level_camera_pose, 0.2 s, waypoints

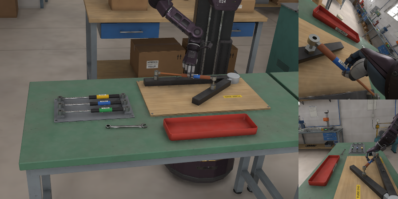R 250 759 1653, -2 100 1, -25 0 -97, 12, tips 12 26 104, 21 51 105, 5 51 105, -9 35 47, -18 35 43. Base. Camera 843, 3 48 88, 100 -6 0
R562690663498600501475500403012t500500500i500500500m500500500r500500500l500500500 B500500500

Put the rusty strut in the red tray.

R563689663493600502474500403001t502520492i498489496m499492496r501499500l501499500
